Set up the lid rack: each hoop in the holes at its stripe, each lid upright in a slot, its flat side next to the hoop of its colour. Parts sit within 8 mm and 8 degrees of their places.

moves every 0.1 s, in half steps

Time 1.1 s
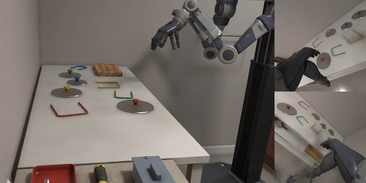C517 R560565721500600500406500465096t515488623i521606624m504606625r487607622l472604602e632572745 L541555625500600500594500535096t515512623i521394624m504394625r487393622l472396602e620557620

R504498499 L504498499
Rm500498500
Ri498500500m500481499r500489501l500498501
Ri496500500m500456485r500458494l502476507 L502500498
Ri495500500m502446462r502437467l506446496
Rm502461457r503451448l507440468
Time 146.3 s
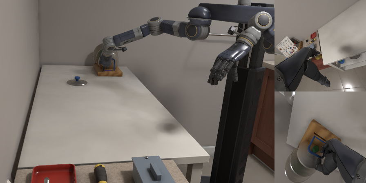C517 R459598739480509597499600490010t518529607i518565608m506543573r490541564l478540557e535535704 L587564514500600500589500546096t515512623i521394624m504394625r487393622l472396602e677550503

R513488451r500500502l500500502
R513484453l500500502
R508488470r500499501
Rr500499501
hold
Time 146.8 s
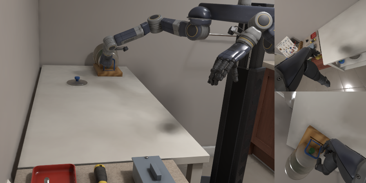C517 R461596729479509597498600490010t518529607i518565608m506543574r490540566l478540559e534532704 L587564513500600500589500546096t515512623i521394624m504394625r487393622l472396602e677550503

hold
hold
Rt500497504i499504506m500500505
Rt500486513i500517515m499502521
Rt501475517i501531516m498523542
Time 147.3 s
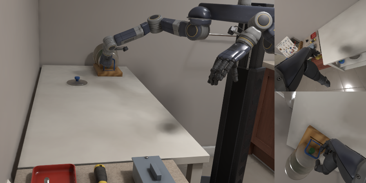C517 R461596729480509597498600490025t518520616i517578621m506543589r490540566l478540559e534532704 L587564514500600500589500546096t515512623i521394624m504394625r487393622l472396602e677550503

Rt499467511i505532508m500555543
Rt498474504i506521501m501553527
Ri505509499m502536508
Rt498494499m501517500
hold
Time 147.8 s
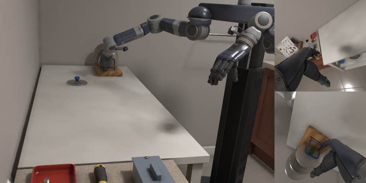C517 R461596729480509597498600490096t515489623i524606624m506604626r490540566l478540559e534532704 L587564514500600500589500546096t515512623i521394624m504394625r487393622l472396602e677550503

hold
R493498485491504506500t500504501i500496501m500496500
R482500471480510512500t500512501i500488501m500488500
R473500456471514518500t500515501i500489500
R465500446465516521500t500512500i500492499m500489500
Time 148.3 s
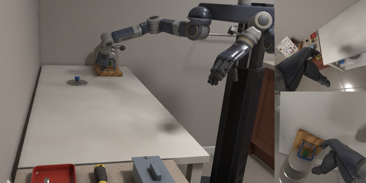C517 R456597722486524596487596474077t515502625i524593626m506595625r490540566l478540559e533533702 L587564514500600500589500546096t515512623i521394624m504394625r487393622l472396602e677550503

R462500440462520524500t500511500i500491499m500488500
R462502440460520524500t500512500i500488500m500488500
R462502440458520525500t500506500i500488500m500488500e485510485
R462500440458520527500t500504500i500495500m500495500e489506488
R460498441460520526500t500503500i500497500m500496500
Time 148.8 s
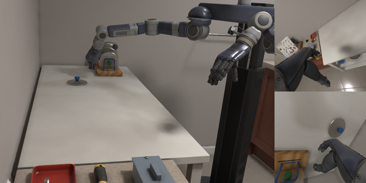C517 R445598705494557582458573446051t515513625i524579625m506579626r490540566l478540559e529536698 L587564514500600500589500546096t515512623i521394624m504394625r487393622l472396602e677550503

R462502440460520524500
R462504440458520525500t500505499i500496500m500496499r500500499
R462502442458520527500t500501500i500499500m500499500r499500500
R464502444460520526500m500501500r499500500
R464502444460520524500r500500501e501524496
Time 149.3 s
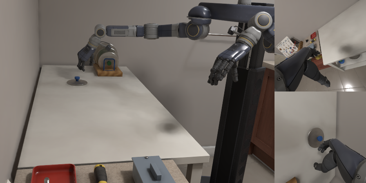C517 R433601687491583556433537435046t515516624i524577625m506577625r489540566l478540559e528543696 L587564514500600500589500546096t515512623i521394624m504394625r487393622l472396602e677549503

R465504446460520524500e504524497
R468504449464518523500e504526497
R475502458471514520500e504524497
R481502467476510515500e503520495
R487500476482508512500
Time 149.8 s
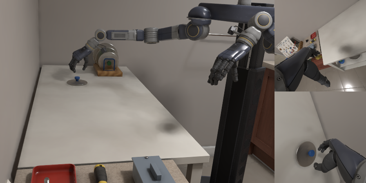C517 R425603675482593531420505440047t515516625i524577625m506578625r490540567l478540559e529549695 L587564514500600500589500546096t515512623i521394624m504394625r487393622l472396602e677550503

R491500483487506509500
R496500491493504505500
R501498496
hold
hold
R504522499
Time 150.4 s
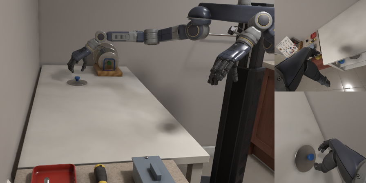C517 R424603673480594528419500442047t515516625i524577625m506578625r490540567l478540559e529551695 L587564514500600500589500546096t515512623i521394624m504394625r487393622l472396602e677550503

R504546497502498500500
R502550498
R502542500500500500500
R504532501
R504522499
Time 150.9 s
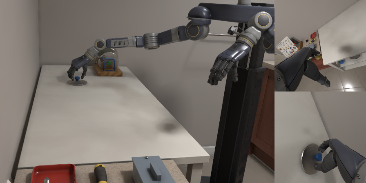C517 R424615672480594528419500441047t515516625i524577625m506578625r490540567l478540559e529557692 L587564514500600500589500546096t515512623i521394624m504394625r487393622l472396602e677550503

R504510499
R502502500
hold
hold
Rt500505500i500496500m500496500
Ri500495500m500495500
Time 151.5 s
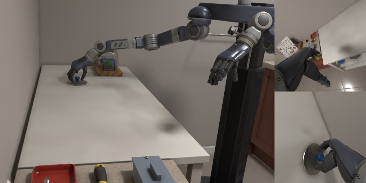C517 R424617672480594528419500441045t515517625i524576625m506577625r490540567l478540559e529558691 L587564514500600500589500546096t515512623i521394624m504394625r487393622l472396602e677550503

Rt500505500i500495500m500495500
Rt500505500i500495500m500495500
Rt500505500i500495500m500495500
Rt500505500i500495500m500495500
Rt500505500i500495500m500495500
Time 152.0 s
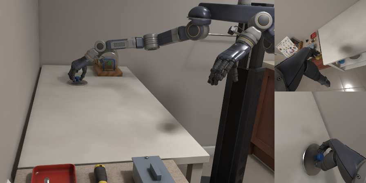C517 R424617672480594528419500441029t516524625i524569626m506569625r490540567l478540559e529558691 L587564514500600500589500546096t515512623i521394624m504394625r487393622l472396602e677550503

Rt499500500i500494500m500495500
Ri500494500m500495500
Ri500493499m500495500
Ri500492499m500495500
Ri500492499m500494499
